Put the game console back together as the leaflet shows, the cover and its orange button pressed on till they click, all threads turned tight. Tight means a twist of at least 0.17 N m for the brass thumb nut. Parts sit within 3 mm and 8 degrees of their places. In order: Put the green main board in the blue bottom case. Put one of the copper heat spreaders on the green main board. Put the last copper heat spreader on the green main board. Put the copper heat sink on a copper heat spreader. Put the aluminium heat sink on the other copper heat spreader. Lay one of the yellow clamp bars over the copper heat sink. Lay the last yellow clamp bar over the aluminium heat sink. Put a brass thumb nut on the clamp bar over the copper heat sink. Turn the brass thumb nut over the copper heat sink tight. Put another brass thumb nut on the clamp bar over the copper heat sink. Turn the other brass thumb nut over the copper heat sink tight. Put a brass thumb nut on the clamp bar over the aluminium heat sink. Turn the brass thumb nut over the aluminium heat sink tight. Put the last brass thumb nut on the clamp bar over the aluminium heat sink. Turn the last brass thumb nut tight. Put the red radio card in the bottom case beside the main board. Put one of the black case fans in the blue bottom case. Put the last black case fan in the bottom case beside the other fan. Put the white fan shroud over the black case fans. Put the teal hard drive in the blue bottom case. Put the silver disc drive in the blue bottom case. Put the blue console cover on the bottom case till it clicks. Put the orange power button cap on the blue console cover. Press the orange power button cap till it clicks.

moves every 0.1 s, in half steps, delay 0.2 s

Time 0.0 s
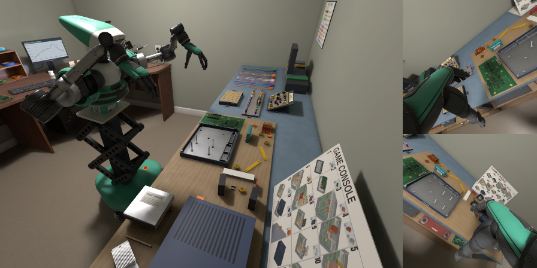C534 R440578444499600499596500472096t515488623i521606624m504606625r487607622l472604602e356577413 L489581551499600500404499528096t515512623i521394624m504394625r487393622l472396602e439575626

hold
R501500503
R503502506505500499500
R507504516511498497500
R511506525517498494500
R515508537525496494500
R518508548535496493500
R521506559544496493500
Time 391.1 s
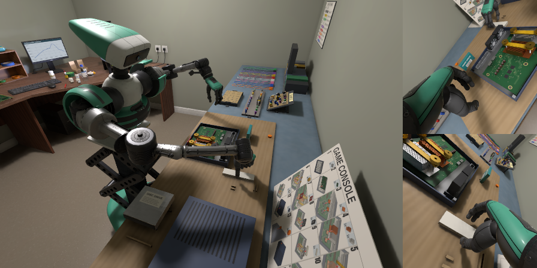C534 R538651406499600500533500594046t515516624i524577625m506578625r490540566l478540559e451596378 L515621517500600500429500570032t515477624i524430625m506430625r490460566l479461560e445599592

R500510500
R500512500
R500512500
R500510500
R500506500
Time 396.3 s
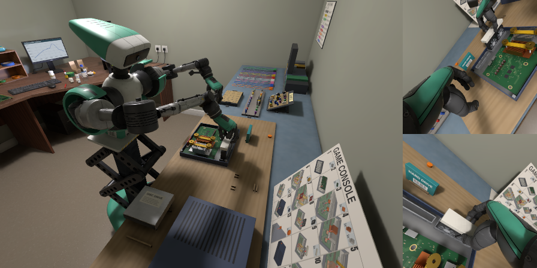C534 R528636443500600500594500466029t515525624i524569625m506569625r490542556l478542551e453572384 L515621517500600500429500570032t515477624i524430625m506430625r490460566l479461560e445599592

hold
R499502502498498499500
R497508501497496498500
R497510501
R500510500
R500510500
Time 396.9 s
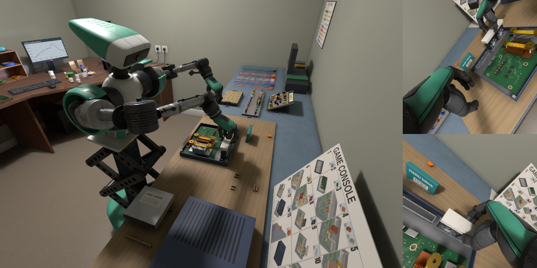C534 R528636443500600499595499467029t515525624i524569625m506569625r490542556l478542551e453572384 L515621517500600500429500570032t515477624i524430625m506430625r490460566l479461560e444599592

R500508500
R498506499
R500506500
R500508500
R500510500
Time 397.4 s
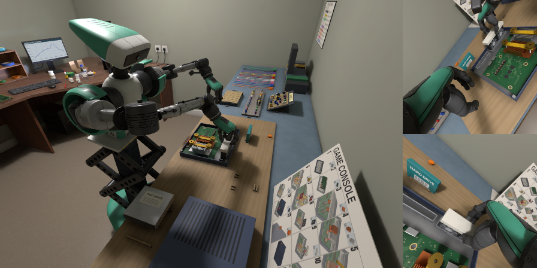C534 R528639443501600498595499468029t515525624i524569625m506569625r490542556l478542551e453573384 L515621517500600500429500570032t515477624i524430625m506430625r490460566l479461560e445599592

R498508499
R498506499
R500504500
R500504500
R499504502
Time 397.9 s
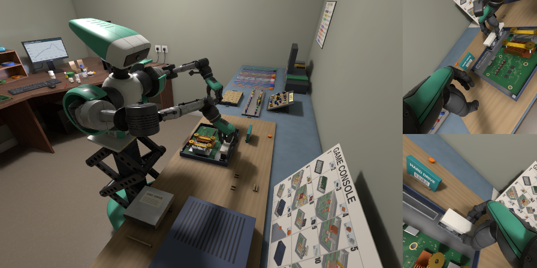C534 R528641443501600498595499468029t515525624i524569625m506569625r490542556l478542551e454574384 L515621517500600500429500570032t515477624i524430625m506430625r490460566l479461560e445599592

hold
hold
R500500500t500508498i499496499m500495498 Lt500497500i500501500m500501500
R500500500500498500500t499500500i500499500m500499500 Lt500492499i499504500m500504499r500500498l500500498
Rt500499500i500501500m500501500 Lt500497500i500502500m500502500r499500500l501500500
R500498500500502500500t500499500i500502500m500502500 L501500498t500502500m500500501r500500501
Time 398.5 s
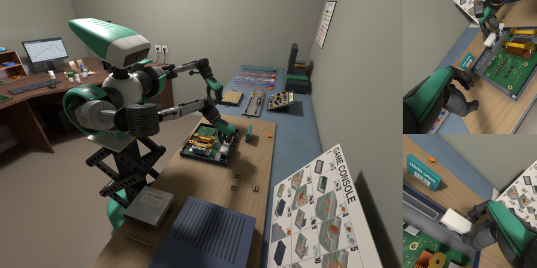C534 R528642443501600498595499468029t515525624i523569625m506569625r490542556l478542551e454575384 L515621517500600500429500570031t515476624i524430625m506430625r490460566l479461560e445599592

R500492500t500499500i500503500m500503500 L511502490500498500500i500499500m500499500l500500501
R500488500t500498500i500503500m500503500 L524506479500494500500i500499500m500499500
R501482498t500495500i500504500m500504500r500499504l500499501 L537510469500492500500
R498480496t500496500l501497503 L547512460500488500500
R490472489500498500500i500502500m500502500r500497504l501498505 L556512452500484500500
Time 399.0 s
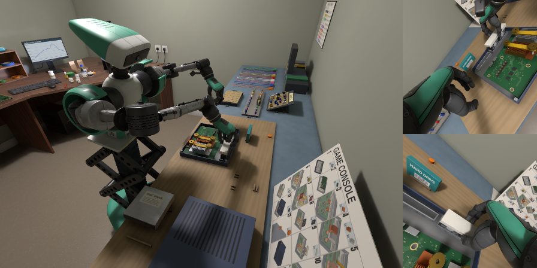C534 R528640443501600498595499467035t515522624i524572625m506572625r490542556l478542551e454574384 L518621515500600500427500569029t515475624i523431625m506431625r490460566l479461560e447597592

R478468478500496500500m500501500r500499505l500499503 L566516444499480497500
R465470461500494500500l500500502e462478450 L574518437499476497500
R452476444500492500500r500501503l500500502e448480435 L576520434499474497500
R441482430502488501500r500500502e434486424 L578518430499474497500
R434486424502486501500l500500502e421496418 L578520430499474497500
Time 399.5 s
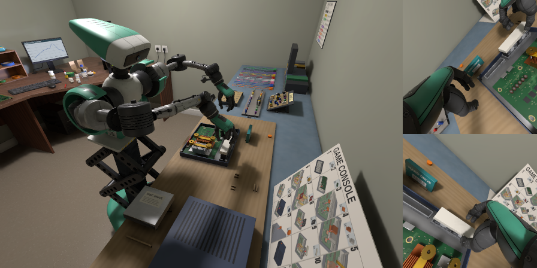C534 R524634439501600498595498470042t515518624i524575625m506575625r490540563l478539556e449571378 L533626502499600500418499557029t515475624i524431625m506431625r490460566l478461560e465580585

R429486419502486501500r500500501e408498420 L576518434499476497500
R428486418499484502500l501500502 L571518439499480497500
R427486420499482502500 L561520448499486497500
R427486420501482503500l500500501 L553522457499492497500
R428488418501484503500 L540522468
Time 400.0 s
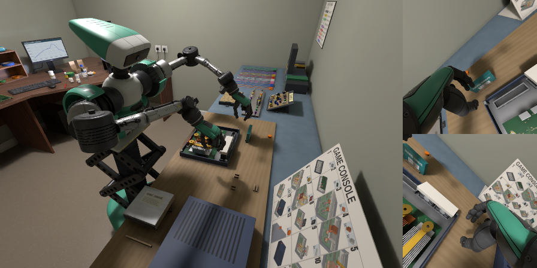C534 R507629419502600499598498482042t515518624i524575625m506575625r490540566l479539559e428569358 L553631485499600500408499538029t515475624i524431625m506431625r490460566l478461560e485568565

R428488418501484503500 L527524479498498499500
R428486418502484501500 L512514491
R428486418500484500500
R428486418499484502500 L499498502
R428488418501486503500
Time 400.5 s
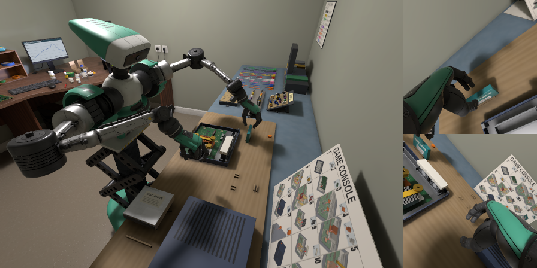C534 R488626398501600500600499497042t515518624i524575625m506575625r490540566l478539560e395577346 L562637477499600500406499535029t515475624i524431625m506431625r490460566l478461560e491569554

R431488420501488503500
R435488425501490503500
R444490434e430538528
R449492444
R461492456
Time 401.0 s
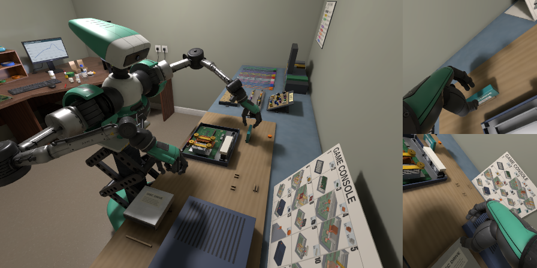C534 R470623377501600500600499508042t515518624i524575625m506575625r490540566l478539560e365587349 L562637477500600500406500534029t515475624i524431625m506431625r490460566l478461560e491569554

R470494464
R483498481
hold
R500498500
hold
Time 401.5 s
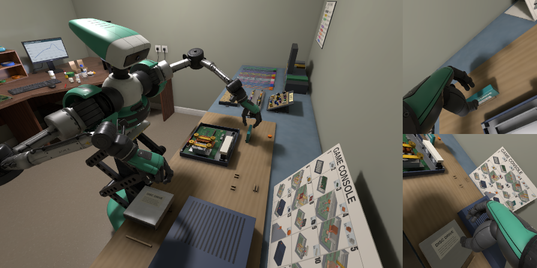C534 R461621366501600500600499509042t515518624i524575625m506575625r490540566l478539560e355593354 L562637477500600500406500534029t515475624i524431625m506431625r490460566l478461560e491569554

hold
hold
L500508500
L501518503500498500500
L501526503
L500528500
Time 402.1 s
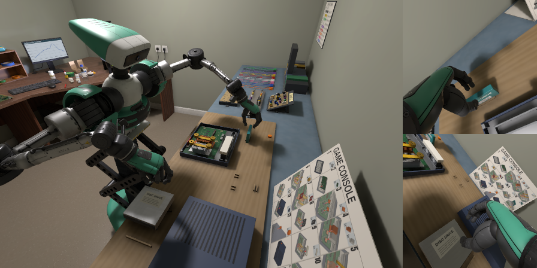C534 R461621366500600500600500509042t515518624i524575625m506575625r490540566l478539560e356593354 L562637477500600500406500534029t515475624i524431625m506431625r490460566l478461560e491569554

L500524500
L499520502t500498500i500503500m500503500
L499512502501502498500t500496500i500505500m500505500
Lt500496500i500505500m500505500
L500498500500500500500t500496500i500505500m500505500
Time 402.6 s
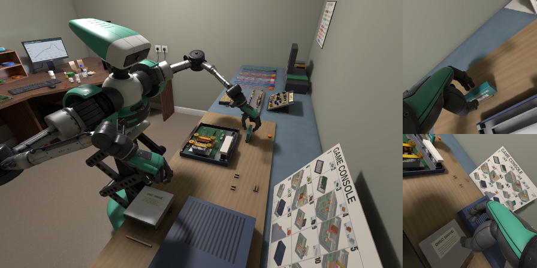C534 R461621366500600500600500509042t515518624i524575625m506575625r490540566l478539560e356593354 L562644477500600500406500534028t515475624i524432625m506432625r490460566l478461560e492572553

Lt500496500i500505500m500505500
L500498500500498500500i500505500m500505500
Lt499497500i500506500m500506500
Lt499496500i500506500m500506500
Lt500495499i499503499m500503499
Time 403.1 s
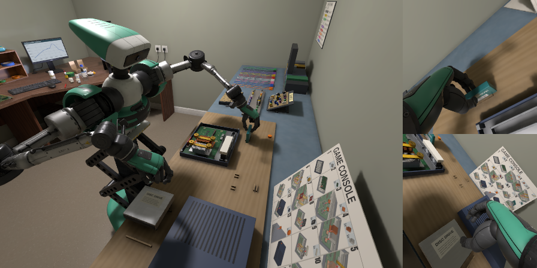C534 R461621366500600500600500509042t515518624i524575625m506575625r490540566l478539560e356593354 L563644477500600500406500534014t516469624i524440626m506440626r490460566l478461560e492572553

Lt502482494i498507497m499507496r500500498l501500498
Lt503470487i497512494m499512492r500500497l501500497
Lt504469486i497515493m499514492r500500497
L500496500t504469486i497517493m499516492r500500497l501500497
L500490500t504470487r500500497
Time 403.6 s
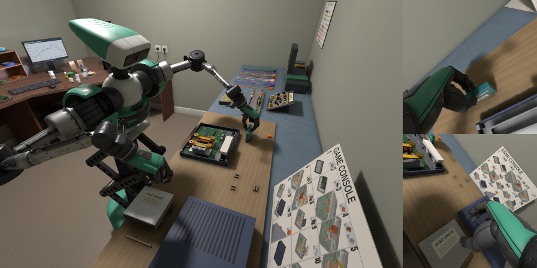C534 R461621366500600500600500509042t515518624i524575625m506575625r490540566l478539560e356593354 L562644477500600500406500533010t515467624i523442625m506442625r490460565l479461558e492572553

L500482500r500500497l500500498
L498474499r500500497l500500498
L497464498501500503500e498484499
L492456498503500506500r500499497l500499498e496478495
L478452494507500509500e496476495
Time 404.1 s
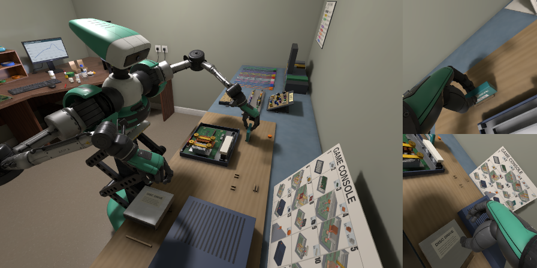C534 R461621366500600500600500509042t515518624i524575625m506575625r490540566l478539560e356593354 L563642477500600500406500534009t516467624i522443626m508443625r491460560l479461554e492571554

L460456488507502511500e496478495
L444468481506502513500m497516491r499499499l500499499e495478497
L433488479508500514500e498482492
L435500480509500512500
L445514484507500511500i498516493r500498499l500499499
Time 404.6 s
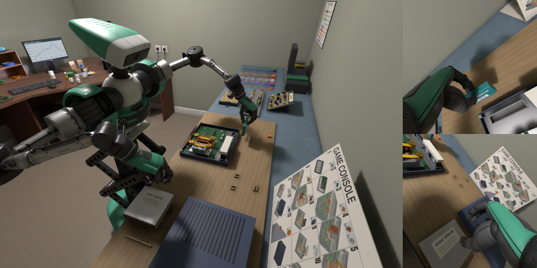C534 R461621366500600500600500509042t515518624i524575625m506575625r490540566l478539560e356593354 L555631475492600505406491534009t516467624i522443625m509443625r490459557l479460552e491566553

L462520489
L478526494
L491518499
hold
L500498500
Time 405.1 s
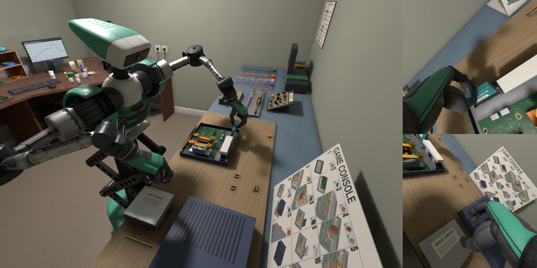C534 R461621366500600500600500509042t515518624i524575625m506575625r490540566l478539560e356593354 L542635472485598509407483533009t516467624i523443625m509443625r490457556l478458551e491565552

hold
hold
L500498500502500501500
L498500499504500500500
L498506499i498515494m496517491
L498510499
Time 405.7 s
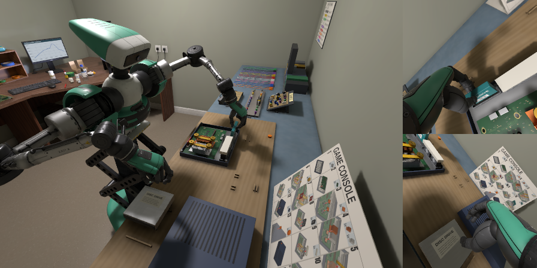C534 R461621366500600500600500509042t515518624i524575625m506575625r490540566l478539560e356593354 L542636472485598510407482533009t516467624i523443625m509443625r490457556l478458551e491565552

L500508500
L499506502
L499504502
hold
L498502499
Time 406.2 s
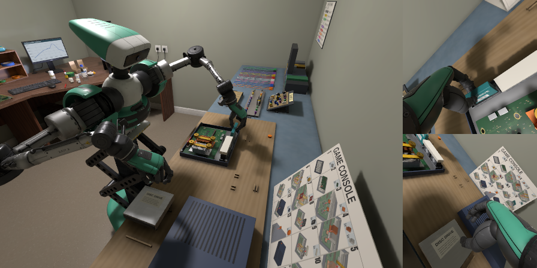C534 R461621366500600500600500509042t515518624i524575625m506575625r490540566l478539560e356593354 L542638472485598511407482533009t516467624i524443625m510443625r490457556l478458551e492565551

hold
L500502500t504469486i497514494m495518490
L500502500
hold
hold
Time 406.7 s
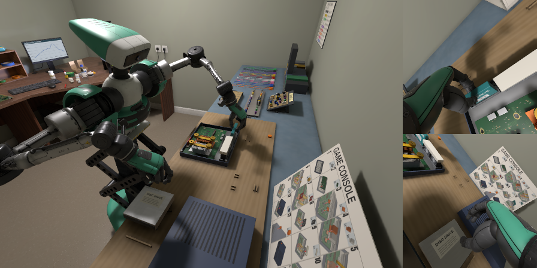C534 R461621366500600500600500509042t515518624i524575625m506575625r490540566l478539560e356593354 L542639472485598511407482533009t516467624i524443625m509443625r490457556l478458551e492566551

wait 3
L503496499500498500500
L504496498
L504498493
hold
R500500500 L502502497
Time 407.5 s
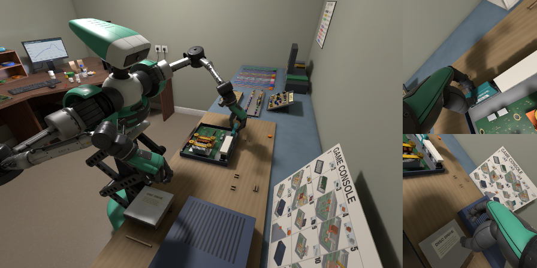C534 R461621366500600500600500509042t515518624i524575625m506575625r490540566l478539560e356593354 L542639471485598511407482532009t516467624i524443625m509443625r490457556l478458551e492566550

L502504501497498501500
L502504504492498502500
L499504506492498498500
L493504508493500489500e491500520
L490504506492500482500e487498525
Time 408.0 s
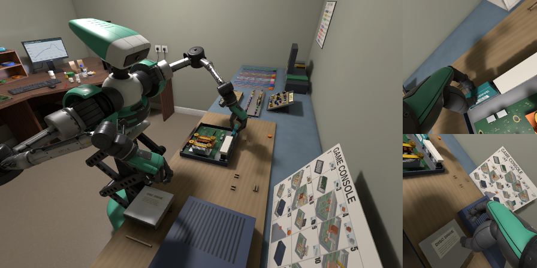C534 R461621366500600500600500509042t515518624i524575625m506575625r490540566l478539560e356593354 L542639471484598510407482532009t516467624i524443625m509443625r490457556l478458551e492567550

L487502506492500482500e486500527
L487502506492500482500
L490502506494500483500
L494506503
L496508500
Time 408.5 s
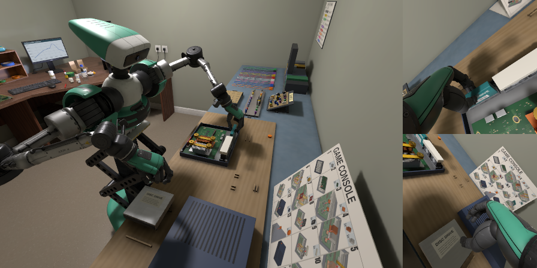C534 R461621366500600500600500509042t515518624i524575625m506575625r490540566l478539560e356593354 L540641472497600502406496533009t516467624i524443626m509443625r490457556l478458551e489567557

L498508499
L498506499e502514504
L499506502e501516505
L499506502e503514506
L500504500
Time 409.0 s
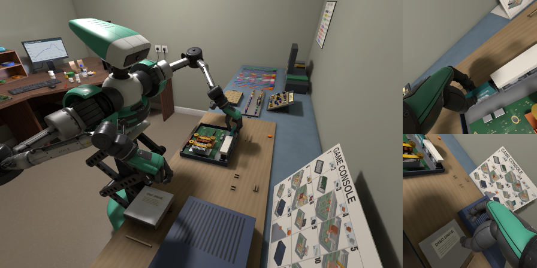C534 R461621366500600500600500509042t515518624i524575625m506575625r490540566l478539560e356593354 L539643473501600501406501533009t516467624i524443626m509443625r490457556l478458551e489569558

L500504500
hold
hold
Ri500501500 Lt505469486m496519489
Rt500495501i499507501m500494497
Rt500485502i497517502m499481485 Lm497518490
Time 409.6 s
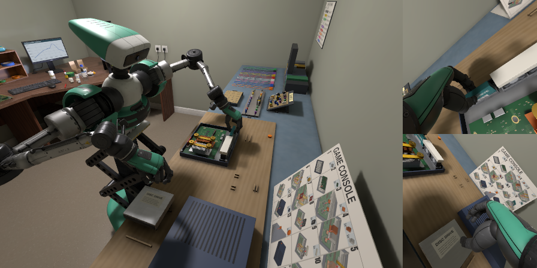C534 R461621366500600500600500509042t515518624i524575625m506575625r490540566l478539560e356593354 L539643473501600501405501533009t516466624i524443626m509443625r490457556l478458551e489571559

Rt500476500i495523500m499471467 Lm499517491
Rt500477498i494521497m500477460
Rt500485497i494512497m501489471 Lm497518490
Ri497505498m501499485 Li498514495m495520489
Rm501500493
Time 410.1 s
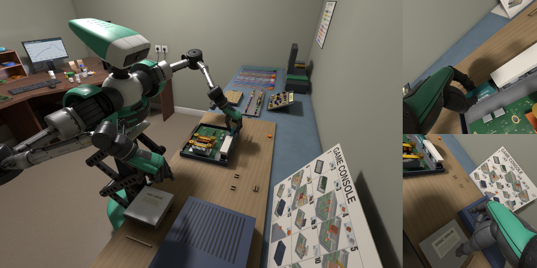C534 R461621366500600500600500509067t515492624i517603625m505544585r490540566l478539560e356593354 L539643473501600501405501533009t517467624i524443625m510443625r490457556l478458551e489571559

Rm500500496 Li497513495m497518490
L500500500i496512495m500515492
Lm502513494
Ri500503499
L500500500i497514494m499516491
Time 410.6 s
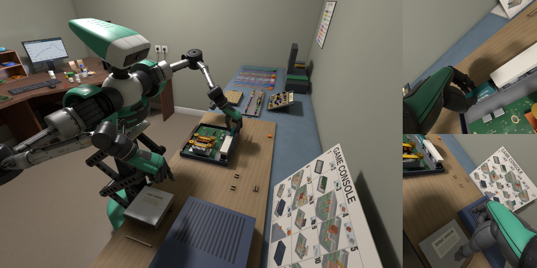C534 R461621366500600500600500509070t515488623i515603625m506544575r490540566l478539560e356593354 L539643473501600501406501533009t516466624i525442626m505443626r490457556l478458551e489571559

hold
L500498500m501515492
Lm504512494
hold
Lt503470486m500516491
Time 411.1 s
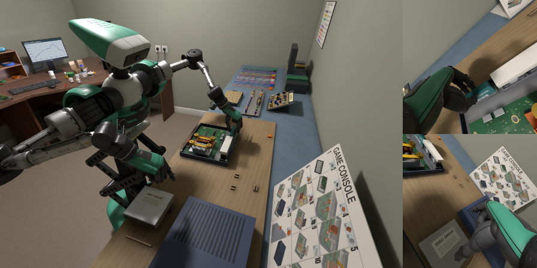C534 R461621366500600500600500509072t515488623i515606624m506544574r490540566l478539560e356593354 L539643473501600501406501533009t517466624i525442626m504442626r490457556l478458551e489571559

hold
R500500500t500502501i500498501 L501500498t502477491i497511496m499513494
R508502502501498498500t500508502i499492502 L498504499t500492498i499504499m499504498
R517502503501496498500t500512501i499489501 L498506499500498500500t500501500i500499500m500499500
R521502503501494498500t500513501i500488501 Li500499500m500499500
R523504504503494499500i500489500 L500502500500500500500t501501500i500498500m500498500
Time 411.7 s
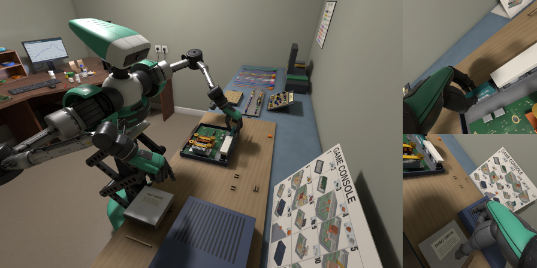C534 R462621366501600501600499510064t515492624i515600625m506544574r490540566l478539560e356593354 L539643473501600501405501533011t517467624i525442626m505441626r490457556l478458551e489571559

R526504506504492498500i500489500 L500496500t501502500i500498500m500498500
R531504507505490496500t500503498i500489500 L500488500t500505500i500493500m500494500r500501501l500501501
R535504507505488496500t500507499i500489500 L500478500t499505500i499494500r500501502
R537506508506486494500t500510500i500488500 L498470499t498502500r500502506l501502505
R542506508506484494500t500511500i500488500 L497462498i499499499m501499499r500501504l501501503
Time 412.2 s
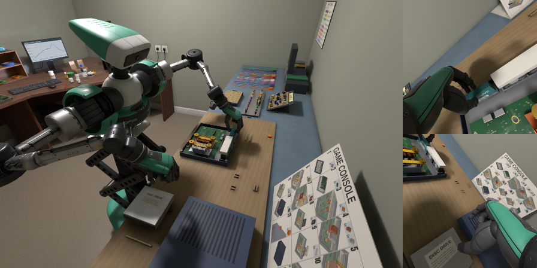C534 R469622368502600504598497517042t515506625i515581626m506544574r490540566l478539560e361590351 L539642473501600501405501532021t517472624i525436626m506436626r490458557l478459551e489571559

R546508509509482493500t500511500i500494500 L492456493t499499500l501501505
R549508511510480494500t500510500i500494500 L479456476r500502503l500501504
R551508512510480494500t500510500 L467464457497496501500l500501504e507472472
R552508510510478494500t500501500i500494499 L452478439493482500500r500501503l500500502
R552508510510478494500t500506498i501490497m500500498r500500499l500500498 L440492428488470497500
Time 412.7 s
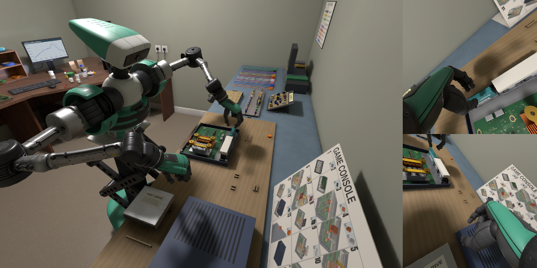C534 R481624371505599512594491532019t515522625i515568626m506543574r490540566l478539560e372586347 L536632469502600501405501532023t515472624i524434625m507434625r490461563l478461558e488568559

R554508511510478494500t500504500i500500499m501500500r499500500l501500500 L434498424484462495500r500499501
R552508510510480494500t501506499i501497499m500500499l501500500e562480497 L432500423482456494500r500499501e526482404
R549508511509482496500t501510498i501493498m500500497r500501498l500501498 L433500421481452493500r500499501e522480388
R549506508509484496500t500500501i499503501m499500501r500500501l500501500 L431500420482450492500
R545508510508486498500m500500502r500500501l500500501 L430502422483452490500
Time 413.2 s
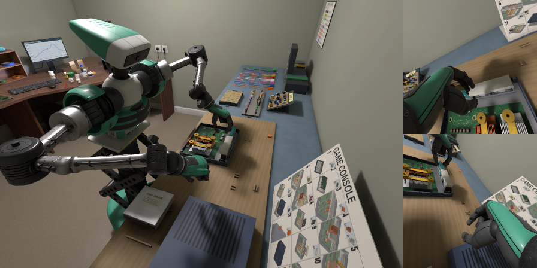C534 R495626374506597522586484549007t515530624i516561624m506544573r490540565l479539559e388582345 L521630450507599489400507501023t515472624i524434625m507434625r490460565l478461559e494563541

R543506509506488497500t499495501 L431500420486456489500
R539504509504492498500 L435500422489466491500e487504376
R534506509503494499500 L439500427492476493500e479504390
R528504507 L446500438495488497500e480508416
R524502507501498498500 L454500448e480508435
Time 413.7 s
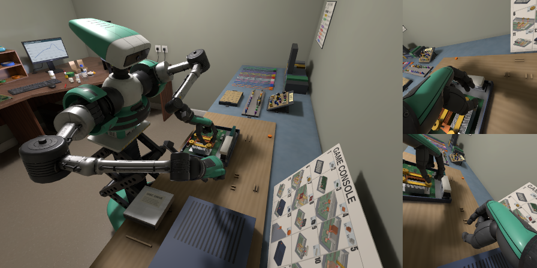C534 R507628377504596528580480557011t515528624i515564625m506544574r490540566l479539560e402581346 L504630429521596482408513463023t515472624i524434625m507434625r490460566l478461559e495562508

R522502506 L466500459500500500500
R520502505 L473498468
R512502503 L485498482
R503500502 L494500494
L500500500
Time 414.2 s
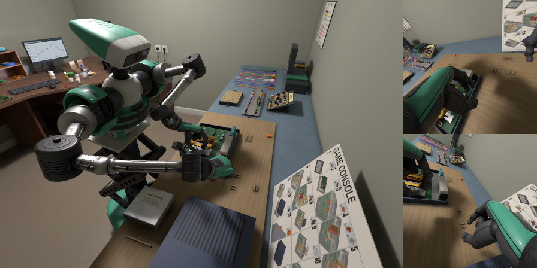C534 R513629378504596529579479558011t515528624i515564625m506544574r490540566l479539560e410581348 L494630417523596482410514460023t515472624i524434625m507434625r490460566l478461559e490564492

hold
hold
Lt499504501i499495502m499504498
Lt499516502i497482503m499516486
Lt499529501i495471501m499520470
Lt500533498i495469497m500517461
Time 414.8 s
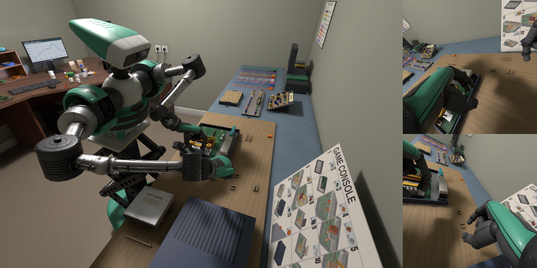C534 R513629378504596529579479558011t515528624i515564625m506544574r490540566l479539560e410581348 L494630417523596482410514460025t515473624i524432626m506435624r490460566l478461559e490564491

Lt501524497i494480496m501507470
Li496491497m501501482
hold
Lm500499496
hold
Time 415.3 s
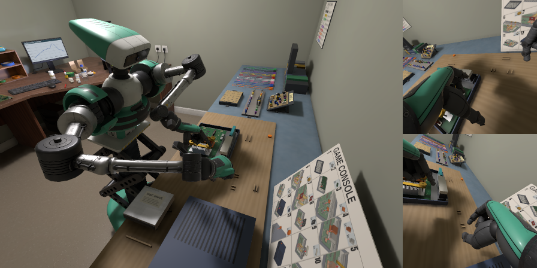C534 R513629378504596529579479558011t515528624i515564625m506544574r490540566l479539560e410581348 L494630417523596482410514460069t515511623i516395624m506457578r490460566l478461559e490564491

hold
B497496500
B492489500
B488482500
B484476500
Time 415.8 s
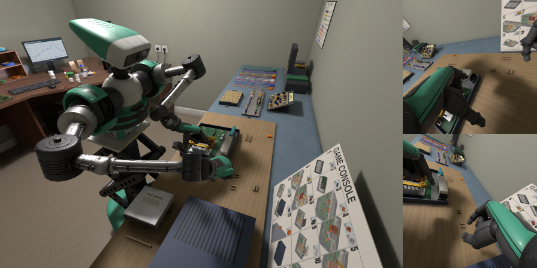C534 R512630378504596529579479558011t515528624i515564625m506544574r490540566l479539560e409581347 L494630417522596482409513460071t515512623i515396624m506456574r490460566l478461559e490564490

B480471500
B476467500
B474463500
B472460500
B471459499
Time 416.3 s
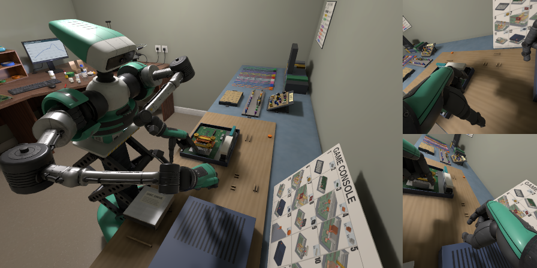C534 R498630367504596529579479558011t515528624i515564625m506544574r490540566l479539560e397581338 L479630406522596482409514460071t515512623i515396624m506456574r490460566l478461559e477564481

R499500497 B471459499
B472459500
B473461500
B476465500
B479470500
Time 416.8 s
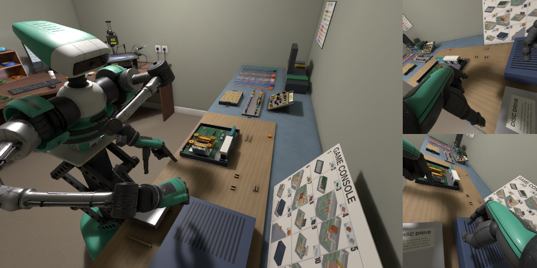C534 R476629352505596529579479558011t515528624i515564625m506544574r490540566l479539560e375581323 L457630391523596482409514460071t515512623i515396624m506456574r490460566l478461559e455564466

B482475500
B486481500
B491487500
hold
hold
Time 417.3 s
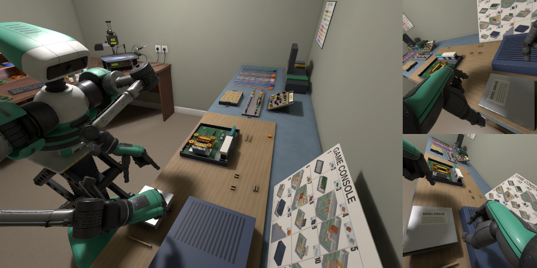C534 R462629342505596529579479558011t515528624i515564625m506544574r490540566l479539560e360581313 L443630382523596482410514460071t515512623i515396624m506456574r490460566l478461559e441564456

hold
hold
hold
hold
hold
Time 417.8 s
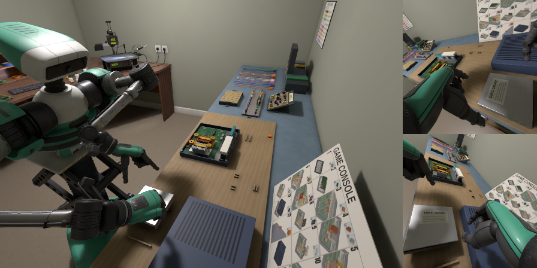C534 R462629342504596529579479558011t515528624i515564625m506544574r490540566l479539560e359581312 L443630381523596482409514460071t515512623i515396624m506456574r490460566l478461559e439564455

hold
hold
hold
hold
hold
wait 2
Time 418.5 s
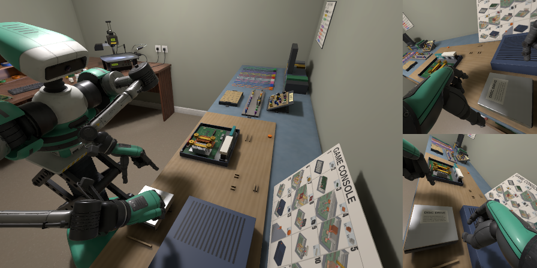C534 R462629342504596529579479558011t515528624i515564625m506544574r490540566l479539560e359581312 L443630381523596482409514460071t515512623i515396624m506456574r490460566l478461559e439564455

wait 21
R500510500 L500502500t500492501i500503501
R499524502 L500504500t500487501i500509501
R499534502 L499506502t500485501i500512501
R499538502 L499506502t500487500i500509499
R499536502 L499508502t499487500i500505498
R501530503 L500506500t500486500i500507499
R501516503 L500506500t500487500i500511500
